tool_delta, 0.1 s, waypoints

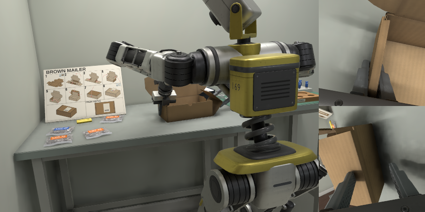R 284 328 1426, -84 49 -23, 47 87 14, 58. L -11 359 1360, -16 90 41, 96 6 26, 11. Base. Camera 386, -2 23 97, 100 7 0

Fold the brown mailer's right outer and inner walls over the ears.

R506492513499500501499 L492499513505498501496 B500500500
